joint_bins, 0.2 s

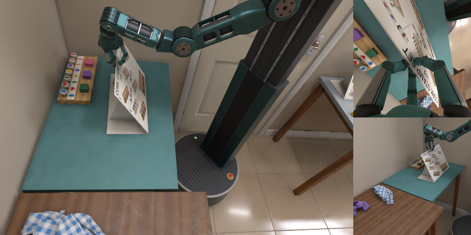R joints 38 48 59 -31 -90 -138, 466 -378 254, -18 10 -98, -2 99 10, 0, tips 0 -7 151, 10 6 151, -6 3 152. Torso joints 789. Base. Camera 848 364 919, -49 -42 -77, -78 61 16

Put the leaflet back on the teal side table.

128 128 128 128 128 128 0 128 124 131 135 132 133 122 131 133 128 128 128 128
